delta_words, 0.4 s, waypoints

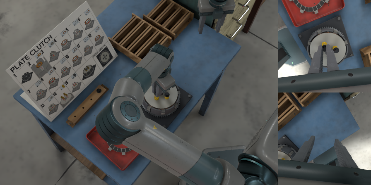R 288 1162 861, 0 100 0, 99 0 11, 60. L 73 1230 610, 0 100 0, -59 0 81, 11. Camera 2140, 0 90 44, 100 0 0

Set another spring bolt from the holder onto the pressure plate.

R right 0 tipaway 0 L down 7 tipaway 0 close 11
